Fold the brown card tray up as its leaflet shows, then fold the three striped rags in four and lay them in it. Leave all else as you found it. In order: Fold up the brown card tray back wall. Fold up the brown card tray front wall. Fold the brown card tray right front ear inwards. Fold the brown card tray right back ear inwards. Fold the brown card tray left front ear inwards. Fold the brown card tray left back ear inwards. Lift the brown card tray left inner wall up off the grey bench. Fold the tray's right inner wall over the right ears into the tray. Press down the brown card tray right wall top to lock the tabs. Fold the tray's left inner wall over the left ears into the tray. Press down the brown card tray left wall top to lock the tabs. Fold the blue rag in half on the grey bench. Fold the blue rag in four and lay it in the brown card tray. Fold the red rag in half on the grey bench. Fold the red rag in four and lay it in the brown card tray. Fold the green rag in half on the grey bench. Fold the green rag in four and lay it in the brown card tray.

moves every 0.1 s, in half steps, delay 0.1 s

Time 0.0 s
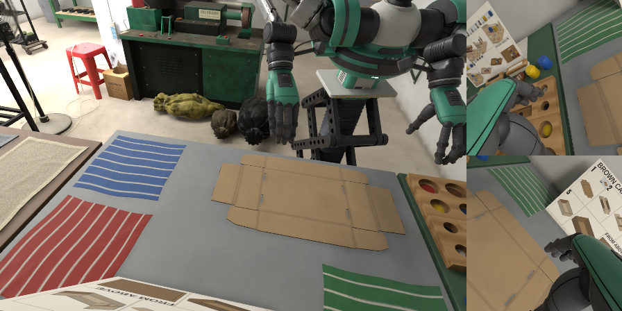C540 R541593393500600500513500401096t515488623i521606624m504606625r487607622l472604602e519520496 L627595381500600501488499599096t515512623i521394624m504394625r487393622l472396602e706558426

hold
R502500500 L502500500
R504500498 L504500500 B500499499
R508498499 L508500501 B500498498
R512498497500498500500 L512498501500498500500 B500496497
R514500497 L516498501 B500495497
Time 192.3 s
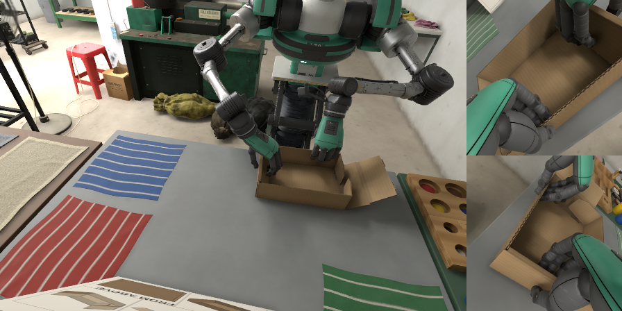C540 R532632396500600500599500484024t516531623i521569626m505571625r488571621l472567609e487581477 L573630408503597523526477594000t516461624i521448625m504450625r488452622l472451609e661583444

Rt500508498i499492498m500497499l500499500 L502512500i499516492m500508496r501504498
Rt500509497i499492498m500497499r500499500 L502516500m500507497
Rt500510497i499492498r500499500l500499500 L502516500
Rt501511497i500492498m500497500r500498500 Li502514494
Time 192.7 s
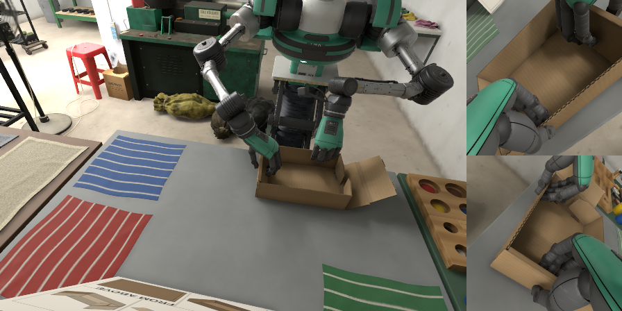C540 R532632397500600500599500484020t515532623i521567625m504568625r488570621l472566609e487581477 L573631408503597522526478594000t515461624i517449624m505450625r488452621l472451609e661583444

Rt501512497i500491498
Rt502513496r500498500l500499500
Rt502515495i500490498m500497499r500498500 Li498516493r500503498
Rt502517494i500490497m500496499l500498500
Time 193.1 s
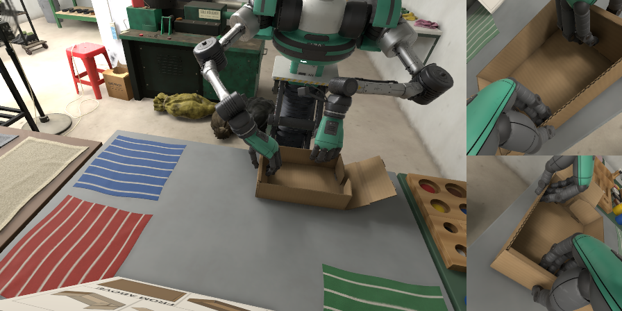C540 R532632397500600500599500484019t515532623i521566625m504567625r488568621l472565609e487581477 L573631408503597522526478594000t515461624i522448625m505450625r488452621l472451609e661583444

Rt502518494i500489497r500498499
Rt502519493i500488497m500496499r500498499 Li495517491
Rt502521493m500496499
Rt503522492r500499500
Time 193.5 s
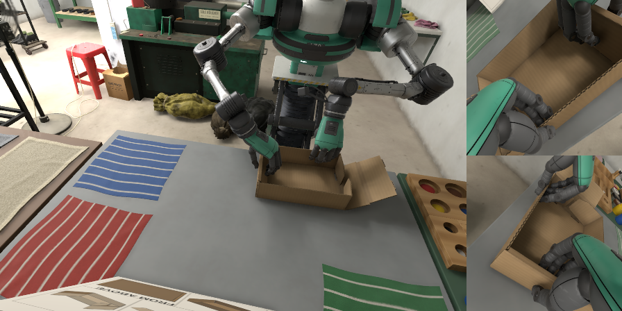C540 R532632396500600500599500484018t515533624i521566626m504567625r488566621l472563609e487581477 L573631408503597522526478594000t515461624i522449625m505450625r487452621l472451609e661583444

Ri499487496m500495498
Rt503523491i499486496
Rt503524490i499485495r500498500 Lt500464480i498516492
R502500498500500496500t503525489m500494498
R500500498499500492500t503526489i499485495
R500500500499500488500t504527488i499484495r500497499 Li500515493
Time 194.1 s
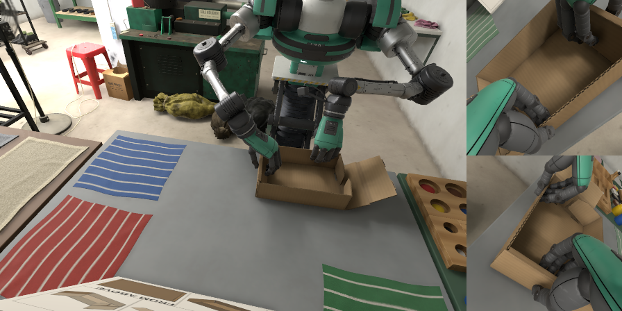C540 R532632396503600499599497484017t516534623i521565625m504566625r488566621l472563609e487581477 L573631408503597522526477594000t514461624i519448624m505449625r487452621l472451609e661583444

R502500500499500488500t504527488
R502498498499500488500t504528488i500483495m501494498
R502498498499500490500t504529487i500483494m501493498r500497499
hold
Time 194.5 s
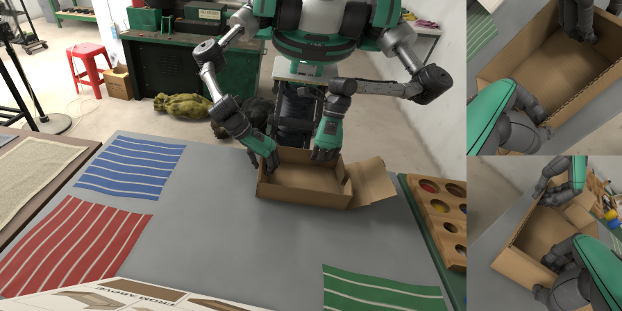C540 R532632397510599498598489484016t515534623i521565626m504566625r488565621l472563609e486583478 L573631408503597523526477594000t513461624i517448624m505449626r487452621l472451609e661583444

Rt505530485i499482493 Lt503465481i502514494m499508496r501503499
Rt505531485m500493497r500497499
Rt505532484i499481493
Li501515493m501510495
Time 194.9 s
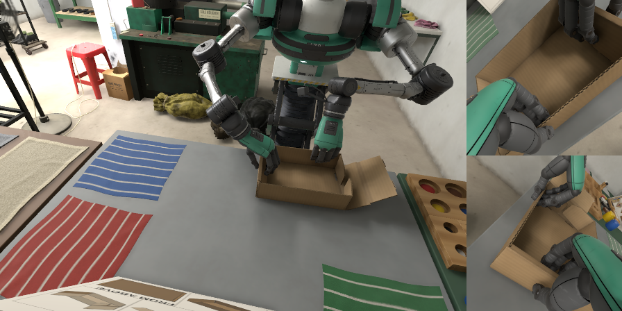C540 R531632397511599498598489484015t515535623i521565625m504565625r487565621l472563609e486583479 L573631408503597523526477594000t514461624i518448625m503449626r488452621l472451609e661583444

hold
hold
hold
R504502498502500502500t503522491i500487496m500495498
R506504498502500506500t501505498i500497499m500499499r500499500
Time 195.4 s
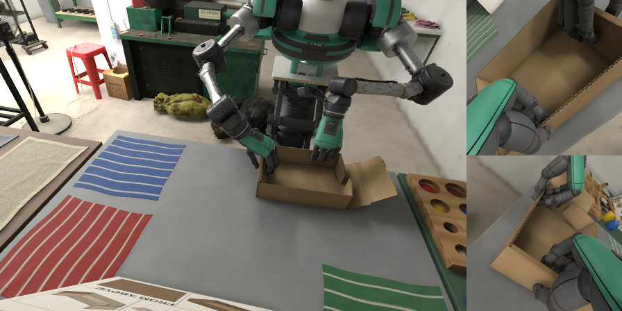C540 R532632397511599498598489485015t515535623i521565625m504565625r487565621l472563609e486583478 L573631408503597523526477594000t513461624i517448624m502450625r488452621l472451609e661583444

R506508498501502508500t500499500i500501500m500501500r500501500l500501500
R506510500501502510500t500499500i500502500m500502500r500502500l500502500
R504516500501500508500t500499500i500503500m500503501r500503500l500503500
R502518498502500506500i500503500m500503500r500503500l500503500 Lm503511494
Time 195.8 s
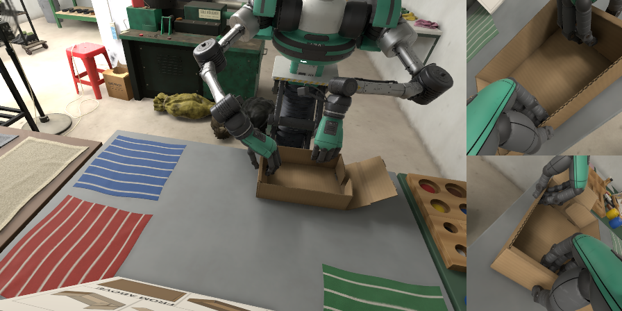C540 R532633397505600499599495484021t515531624i521567626m504567625r487566621l472564609e487582478 L573631408503597522526478594000t513461623i517448624m502450625r488452621l472451609e661583444

R500518496502500506500t501500499m500502500
R500516496t501501499 Lm502510495
Rm500501500l500501500 Lm498508496
Rt500497501i500499500r500499501l500502500
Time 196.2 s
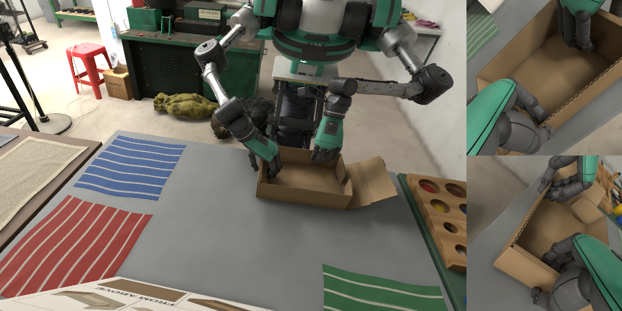C540 R533635397502600499599498484025t515530623i521570626m504570625r487569621l472567609e487582477 L573631408503597522526478594000t514461624i518449624m507449626r488452621l472451609e661583444

Rt500502500i500496499m500499500r500496501l501500500
Rt500508499i500493499m500497500r500497500 Lt504465481m501510495
Rt501514497i500491498m500496500l500499500
Rt502522492i500487496m500494498r501495499
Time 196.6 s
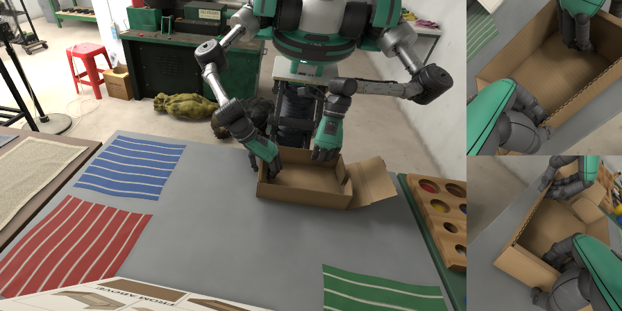C540 R533636397502600499599498484024t515530623i521568625m504569625r487568622l473567609e487583477 L573631408503597522526478594000t513461623i517448624m504449626r488452621l472451609e661583444

R498504500t504532486i499480494m500491497r501494498
R496504500t504532485i499480493
Rt504533485i499479493m500490497r500494498l500498500
Ri500480493m500491497l500497500
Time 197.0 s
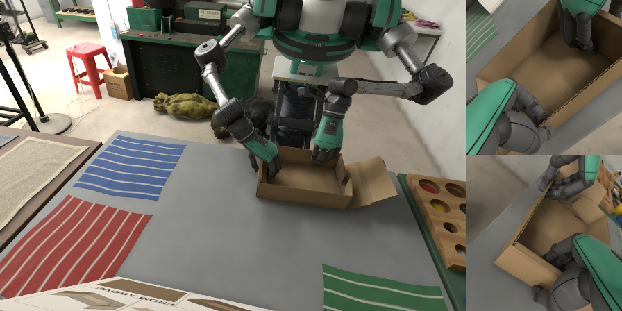C540 R532636397502600499599498484016t515535622i520565625m504566624r488566621l472567609e487583477 L573631408503597522526478594000t513461624i517448624m504449626r488452621l472451609e661583444

R500500498t504530486i500481494m501492498
Rt504529486m501493498r500497500l500497500
R506498498500500500500t504528486i499484494m500494498l500497500 Lt505465481i503516493r500502499
R506498498i499484493m500494498r500498500l500497500 Lt507466482i503517492m500510494r501504498
